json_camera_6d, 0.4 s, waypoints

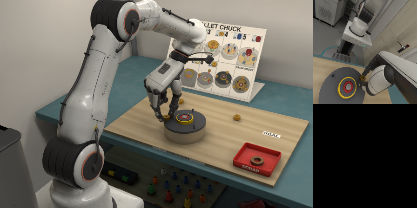R 33 38 1341, 6 88 48, -83 31 -46, 8, tips 21 46 176, 22 87 178, 10 63 89, -14 61 79, -31 59 72. Base. Camera 776, -6 -87 -49
{"arm": {"position": [0.033, 0.038, 1.341], "rotation": [0.550, 0.372, -0.748, -0.833, 0.307, -0.460], "gripper": 0.008, "thumb": [0.021, 0.046, 0.176], "index": [0.022, 0.087, 0.178], "middle": [0.010, 0.063, 0.089], "ring": [-0.014, 0.061, 0.079], "little": [-0.031, 0.059, 0.072]}, "base": [0.000, 0.000, 0.000]}

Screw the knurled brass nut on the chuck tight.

{"arm": {"position": [0.033, 0.037, 1.341], "rotation": [0.552, 0.374, -0.746, -0.832, 0.310, -0.460], "gripper": 0.014, "thumb": [0.021, 0.041, 0.176], "index": [0.021, 0.091, 0.178], "middle": [0.010, 0.063, 0.089], "ring": [-0.015, 0.061, 0.079], "little": [-0.031, 0.059, 0.072]}, "base": [0.000, 0.000, -0.001]}
